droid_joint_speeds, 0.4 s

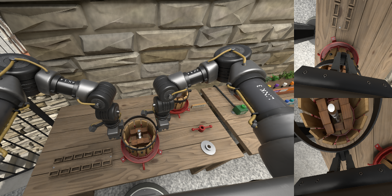R joints 94 15 -111 115 -70 -5 94, 427 -114 207, 0 0 -100, 100 7 0, 16. L joints 95 15 -113 119 -69 -6 106, 411 114 207, 0 0 -100, 100 6 0, 16. Torso joints 877. Base. Camera 130 -10 773, 68 -8 -73, -12 -99 0

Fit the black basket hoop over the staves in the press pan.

[-0.09, -0.01, -0.04, -0.06, 0.03, -0.08, -0.05, 1.00, -0.09, -0.01, -0.04, -0.07, 0.03, -0.08, -0.05, 1.00, 0.000, 0.000, 0.000, 0.000]
